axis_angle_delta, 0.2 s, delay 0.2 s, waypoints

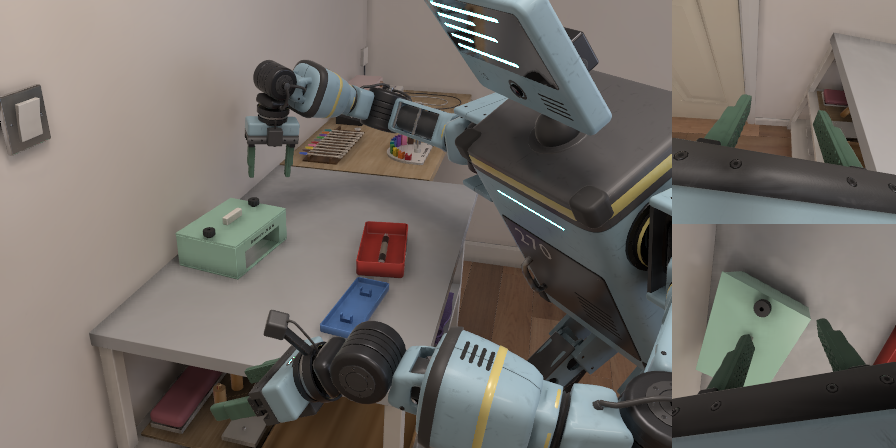R 456 -544 167, 8 -10 -99, -99 13 -9, 70. L 704 108 124, 58 -64 -51, -74 -67 0, 70. Base. Camera 847 779 683, -35 -83 -43, -92 39 0

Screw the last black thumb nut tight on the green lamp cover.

right position: -4.8 4.2 2.0; rotation: -0.50 -0.39 0.77 16.4
left position: -0.1 0.0 0.0; rotation: -0.85 -0.51 -0.13 0.5
base: 0.0 0.0 0.0
